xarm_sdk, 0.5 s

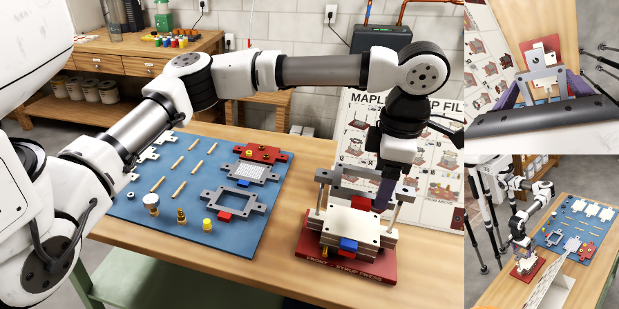R 631 -403 188, 1 0 -100, -100 0 -1, 90. Base. Camera 130 -317 567, 76 32 -57, 37 -93 -3
arm.set_servo_cartesian([631.4, -403.1, 188.3, -179.6, 0.2, -90.0])
arm.set_gripper_position(692)
base.move(0.0, 0.0, 0.0)

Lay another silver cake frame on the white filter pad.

arm.set_servo_cartesian([631.4, -402.7, 163.7, -179.6, 0.3, -90.0])
arm.set_gripper_position(602)
base.move(-0.1, 0.0, 0.0)
